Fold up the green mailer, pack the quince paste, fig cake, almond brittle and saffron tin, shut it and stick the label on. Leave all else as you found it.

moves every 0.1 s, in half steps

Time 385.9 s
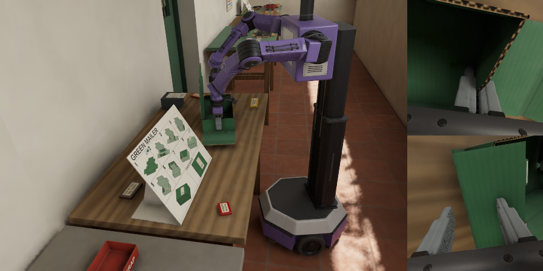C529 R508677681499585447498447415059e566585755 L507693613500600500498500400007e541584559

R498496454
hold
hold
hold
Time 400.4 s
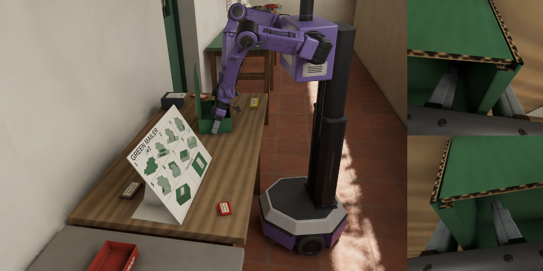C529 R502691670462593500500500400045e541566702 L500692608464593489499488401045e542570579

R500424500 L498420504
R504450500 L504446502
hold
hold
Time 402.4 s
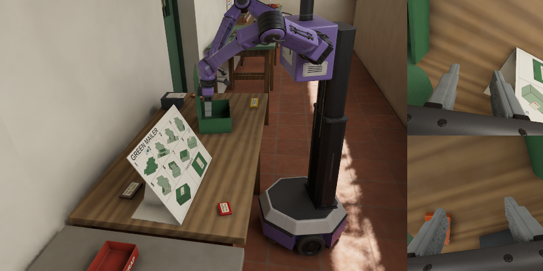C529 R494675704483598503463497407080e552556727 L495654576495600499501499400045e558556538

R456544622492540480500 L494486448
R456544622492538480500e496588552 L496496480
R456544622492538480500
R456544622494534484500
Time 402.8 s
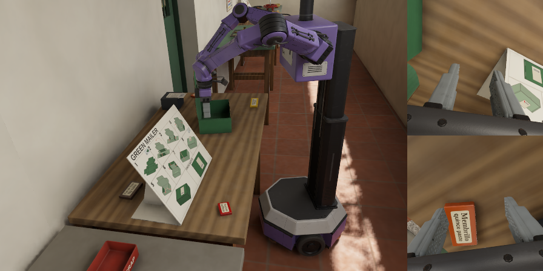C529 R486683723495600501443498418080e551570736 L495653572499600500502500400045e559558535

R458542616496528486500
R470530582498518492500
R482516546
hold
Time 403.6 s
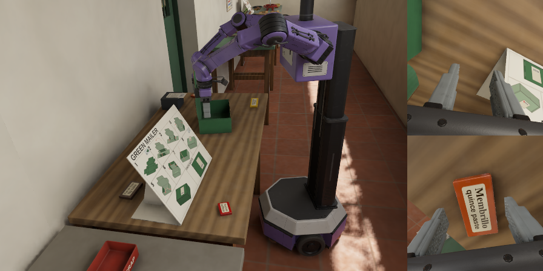C529 R481687736500600500435500424080e549583736 L495653572500600500502500400045e559558535

R480536512
R480550512
R488552506
R494542502
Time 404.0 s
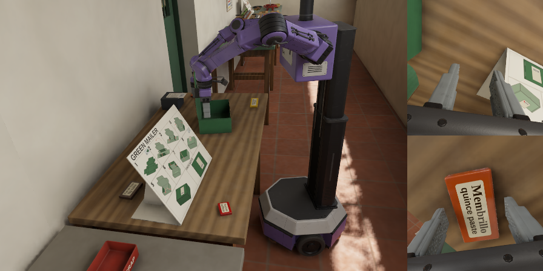C529 R479695738501600500435501424080e547590733 L495653572500600499502500400045e559558535

R498528500
hold
hold
hold
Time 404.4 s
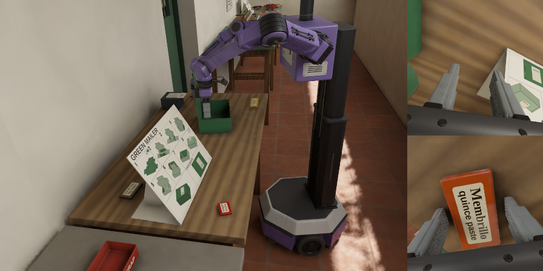C529 R478697738500600500435500424080e546593732 L495653572500600500502500400045e559558535

R500500500500500500472
hold
hold
R502500500500500500491
R502498500500500500490
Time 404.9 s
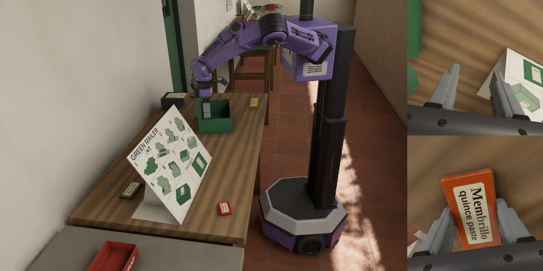C529 R478697738500600500435500424057e546593732 L495653572500600500502500400045e559558535

R502488500
R500472500
R498436500e512452518
R500410500e518434524
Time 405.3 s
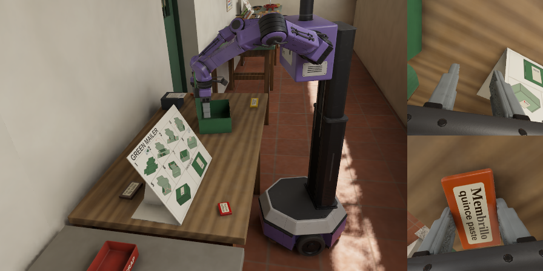C529 R478692738500600500435500424057e547590733 L495653572500600499502499400045e559558535

R500418498e516448524
Re510468512
hold
R500494500
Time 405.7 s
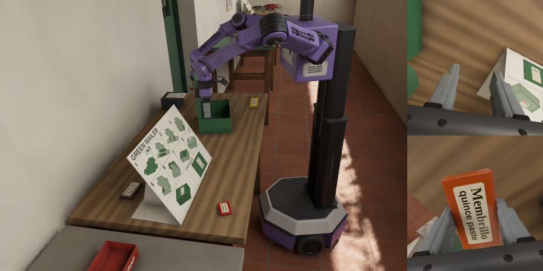C529 R479684738500600500435500424057e549583736 L495653572500600500502500400045e559558535

hold
hold
R502454500500496500500
R504412498500492500500
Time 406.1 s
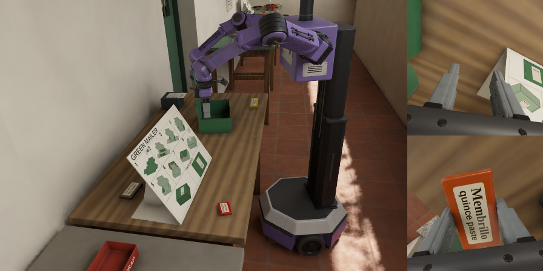C529 R479681738500600500436500423057e549582737 L495653572500600499502499400045e559558535

R522392488500484500500
R546404470500476500500
R566440440500472498500e550428530
R576470412500470498500e540442520
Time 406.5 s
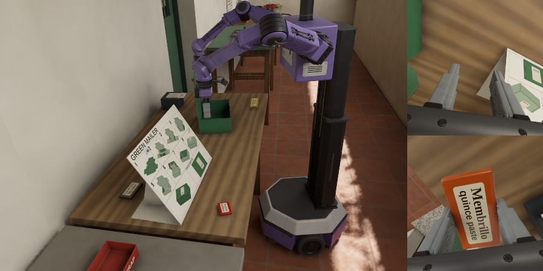C529 R485667732499600500446500416057e556569741 L495653572500600500502500400045e559558535

R572490390500470498500
R564492376498470498500
R556490368498470498500
R552488366498470500500e492466468
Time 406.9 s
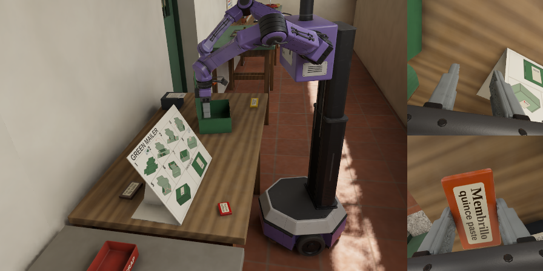C529 R496666713500600500460500408057e558561740 L495653572500600499502499400045e559558535

R550488364500470500500e486470460
R546490366500470500500
R538490364500470500500
R530490362498470498500
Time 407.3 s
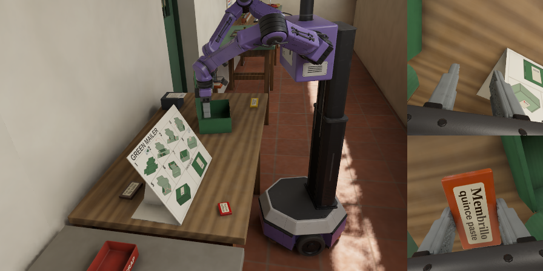C529 R503664692500600501476501403057e555556732 L495653572500600499502499400045e559558535

R518490358498470498500e464492428
R508494358498470500500e460504424
R496500358500472500500e456516418
R488510364500474500500
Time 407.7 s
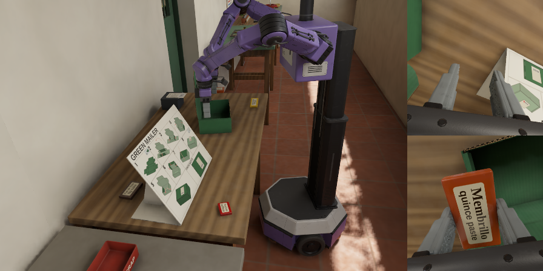C529 R505663669500600501492501400057e549556720 L495653572500600499502499400045e559558535

R484538378498482500500
R484568400
R488602434
R494620466e464582448
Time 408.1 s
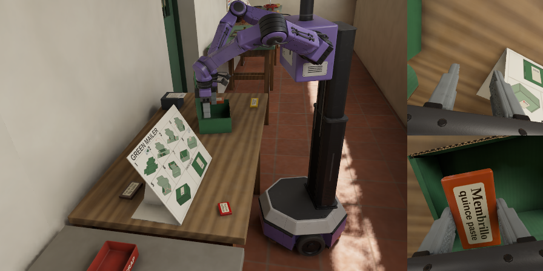C529 R503675654501600500498500400057e542564705 L495653572500600500502500400045e559558535

R496624490e472584466
R500614500e478578474
R500592502500500502500e486564482
R500566502
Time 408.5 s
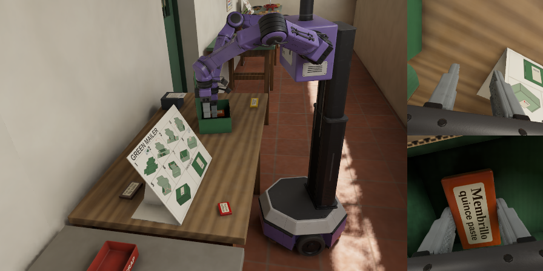C529 R502692653501600500499500400057e538577700 L495653572500600499502499400045e559558535

R500540502
R498522504500500502513
hold
hold
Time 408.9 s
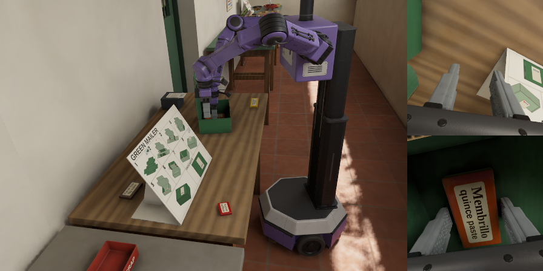C529 R502696653500600500499500400070e538580699 L495653572500600500502500400045e559558535

hold
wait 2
R500458500
R500418500500496500500
R500382500500492500500e518422530
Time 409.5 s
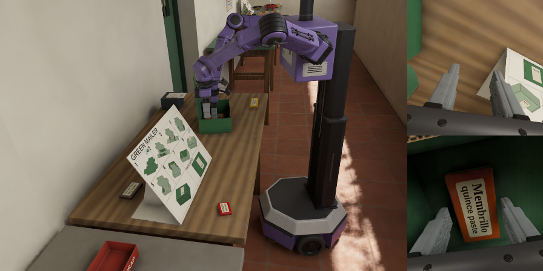C529 R502691653500600500499500400070e538577700 L495653572500600500502500400045e559558535

R504372500500488498500e524420536
R514372506500486498500e530418542
R530380516500486498500e536418548
R558414532500486500500e540426556
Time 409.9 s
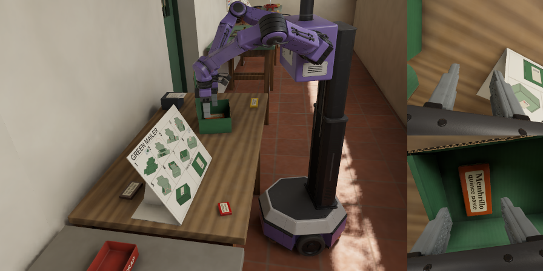C529 R504671654500600500506500400070e543563706 L495653572500600500502500400045e559558535

R578452546500486500500
R568482540
R542496524
R518500508
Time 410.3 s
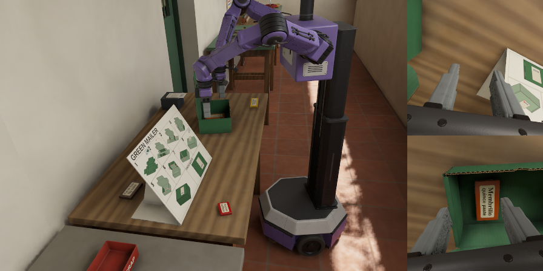C529 R514665660499600499512499401070e548555714 L495653572500600500502500400045e559558535

hold
hold
hold
B500500503
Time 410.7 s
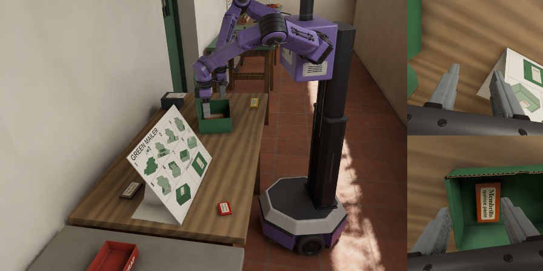C529 R514665660500600500512500401070e548555714 L495653572500600500502500400045e559558535

B500500510
B500500520
L500500496 B500500532
B500500542
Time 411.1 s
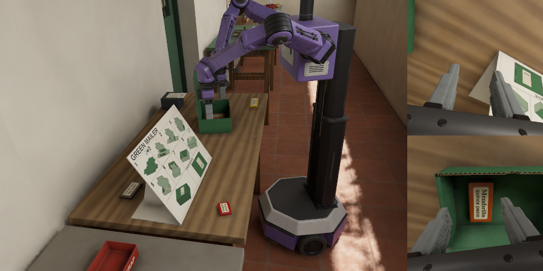C529 R513665654500600499517499401070e544555710 L498653565500600499507499400045e565558532

R500498496 L502500496 B500500551
B500500559
L502500498 B500500567
B500500573
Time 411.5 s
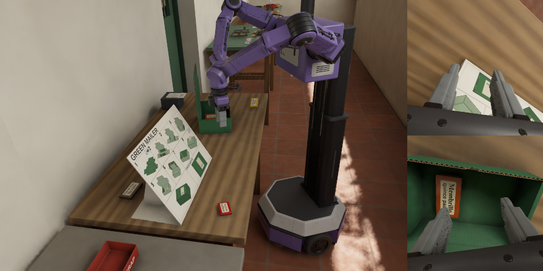C529 R512665634500600500534500406070e533555694 L512653544500600499524499403045e583558523

R500500498 B500500577
L502500499 B500500580
B500500582
R502500501500498500500 B500500582
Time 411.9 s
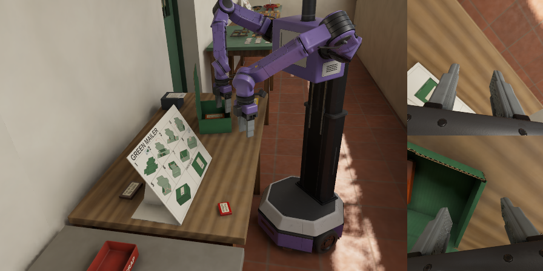C529 R515665607500600500554500416070e522555670 L537653519500600499546500411045e611558515

B500500581
B500500578
B500500574
B500500568
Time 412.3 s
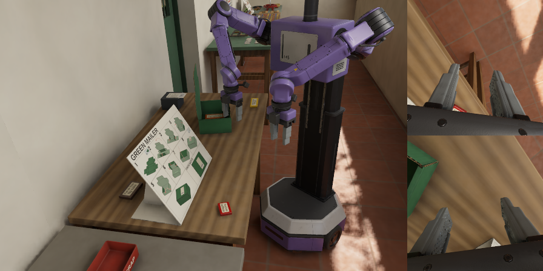C529 R525665582500600500573500431070e517555645 L566653502500600499565500424045e639558514

B500500560
B500500552
B500500543
R499500501500502500500 B500500533
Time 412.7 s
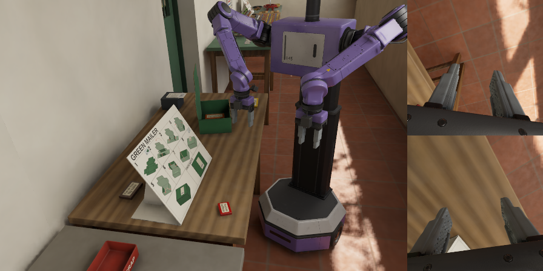C529 R535665566500600500583500444070e517555627 L588653493500600499576500435045e658558517

L496500501 B500500522
R497500503 B500500512
B503500505
L497498503 B513500503
